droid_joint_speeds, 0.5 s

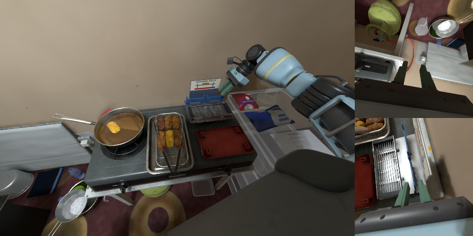R joints 106 50 -61 43 103 -88 93, 638 -472 728, 13 51 -85, 97 -26 0, 22. L joints 46 87 -75 136 -31 -43 -79, 350 345 591, 70 -15 -69, 20 98 0, 32. Torso joints 247. Base. Head -24 49. Camera 233 -32 1144, 60 -27 -75, -41 -91 0

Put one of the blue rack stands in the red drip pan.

[-0.09, -0.04, 0.01, 0.02, -0.01, 0.10, 0.01, 0.80, 0.00, 0.00, 0.00, 0.00, 0.00, 0.00, 0.00, 0.71, 0.000, 0.000, 0.000, 0.000, 0.00, 0.00]
